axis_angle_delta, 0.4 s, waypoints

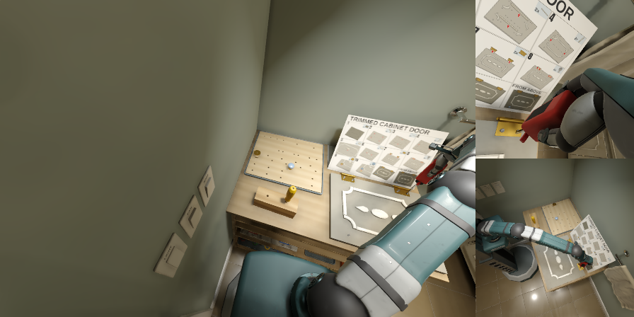R 652 -466 198, -14 0 -99, 84 -53 -11, 36, tips 12 21 124, 21 73 125, 3 71 126. Base. Camera 13 194 816, 60 18 -78, 28 -96 0

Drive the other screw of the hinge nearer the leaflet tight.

position: -0.3 -0.5 0.2; rotation: 0.29 -0.32 -0.90 3.9; gripper: 2.1; thumb: 0.4 4.0 -1.6; index: -0.1 -2.6 -0.8; middle: 0.1 -1.8 -0.7
base: 0.0 0.0 0.0
